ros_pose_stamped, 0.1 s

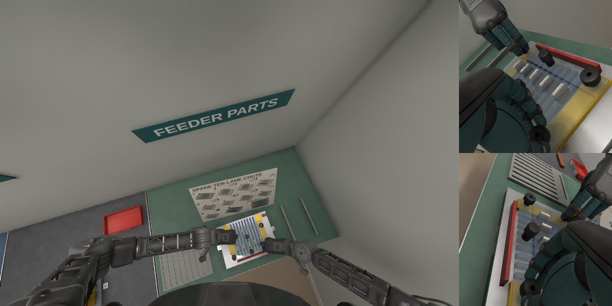R 73 -200 61, -1 0 -100, 5 100 0, 16, tips 15 31 124, 24 62 125, 7 61 126, -10 42 56. L 110 7 61, 1 1 -100, 4 100 1, 16, tips 16 -31 124, 24 -62 125, 6 -62 125, -10 -43 56. Base. Head 0 69. Camera 216 0 992, 36 0 -93, 0 -100 0
right_pose: {position: {x: 0.0728, y: -0.2000, z: 0.0614}, orientation: {x: -0.026, y: -1.000, z: 0.000, w: 0.005}}
right_gripper: {position: 0.0157}
right_thumb: {thumb_x: 0.0154, thumb_y: 0.0309, thumb_z: 0.1242}
right_index: {index_x: 0.0237, index_y: 0.0621, index_z: 0.1253}
right_middle: {middle_x: 0.0065, middle_y: 0.0611, middle_z: 0.1256}
right_ring: {ring_x: -0.0100, ring_y: 0.0424, ring_z: 0.0559}
left_pose: {position: {x: 0.1102, y: 0.0074, z: 0.0610}, orientation: {x: 0.022, y: 1.000, z: 0.005, w: 0.006}}
left_gripper: {position: 0.0156}
left_thumb: {thumb_x: 0.0158, thumb_y: -0.0315, thumb_z: 0.1239}
left_index: {index_x: 0.0241, index_y: -0.0623, index_z: 0.1249}
left_middle: {middle_x: 0.0056, middle_y: -0.0618, middle_z: 0.1250}
left_ring: {ring_x: -0.0104, ring_y: -0.0428, ring_z: 0.0562}
base: {forward: 0.0000, left: 0.0000, turn_left: 0.000}
head: {pan: 0.000, tilt: 1.201}

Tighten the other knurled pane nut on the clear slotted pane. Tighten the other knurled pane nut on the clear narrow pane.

right_pose: {position: {x: 0.0729, y: -0.1980, z: 0.0624}, orientation: {x: -0.212, y: -0.977, z: -0.001, w: 0.000}}
right_gripper: {position: 0.0006}
right_thumb: {thumb_x: 0.0164, thumb_y: 0.0449, thumb_z: 0.1202}
right_index: {index_x: 0.0227, index_y: 0.0551, index_z: 0.1233}
right_middle: {middle_x: 0.0055, middle_y: 0.0531, middle_z: 0.1226}
right_ring: {ring_x: -0.0100, ring_y: 0.0430, ring_z: 0.0553}
left_pose: {position: {x: 0.1090, y: 0.0053, z: 0.0620}, orientation: {x: 0.212, y: 0.977, z: 0.003, w: -0.002}}
left_gripper: {position: 0.0005}
left_thumb: {thumb_x: 0.0159, thumb_y: -0.0466, thumb_z: 0.1188}
left_index: {index_x: 0.0221, index_y: -0.0543, index_z: 0.1229}
left_middle: {middle_x: 0.0056, middle_y: -0.0538, middle_z: 0.1220}
left_ring: {ring_x: -0.0104, ring_y: -0.0432, ring_z: 0.0557}
base: {forward: 0.0001, left: -0.0001, turn_left: 0.000}
head: {pan: 0.002, tilt: 1.198}
